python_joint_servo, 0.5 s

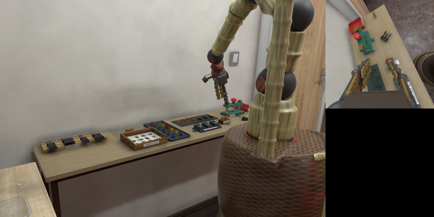R joints 33 -10 62 84 -42 34 126, 440 -389 142, 2 -46 -89, -81 51 -29, 59. Torso joints 250. Base. Camera -276 929 487, 64 -72 -27, -74 -67 1
arm.servo_j([0.577, -0.179, 1.080, 1.472, -0.726, 0.597, 2.190])
arm.gripper.move(0.059)
torso.move(0.250)
base.move(0.000, 0.000, 0.000)

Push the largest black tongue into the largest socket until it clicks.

arm.servo_j([0.790, 0.181, 0.901, 1.187, -0.478, 0.874, 2.092])
